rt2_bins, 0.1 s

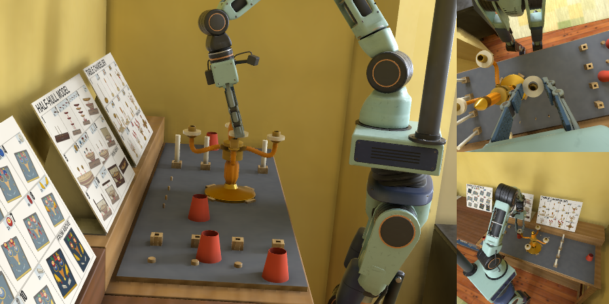R 400 132 1045, -28 -8 -96, -27 96 0, 49. Base. Camera 8 1759 1418, 24 -94 -26, -96 -26 6

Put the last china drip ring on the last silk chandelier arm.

0 131 127 127 129 127 129 182 128 128 128
